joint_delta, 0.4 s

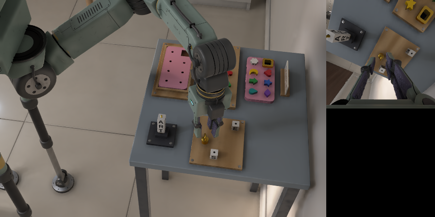R joints -38 113 77 96 -115 -100 2, 698 -120 885, 0 0 -100, 90 44 0, 28. Torso joints 490. Camera 670 -766 1781, -7 61 -79, 99 11 -1

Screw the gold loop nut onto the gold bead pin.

R500498502502502503493500
